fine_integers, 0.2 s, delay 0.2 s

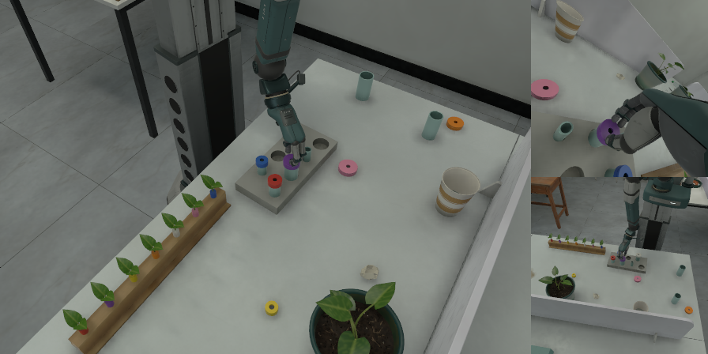R 423 -136 111, 0 0 -100, 92 -39 0, 23, tips 15 28 125, 24 66 125, 7 66 125. Base. Camera 918 -742 938, -45 46 -76, 72 70 0
42301,-13616,11070,-26181,-17350,-23,2337,1499,2756,12451,2415,6563,12542,657,6623,12541,0,0,0

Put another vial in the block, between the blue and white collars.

44233,-9156,12168,-25110,-18863,-31,5114,1499,1255,12451,2415,8063,12542,657,8115,12541,-1,0,0
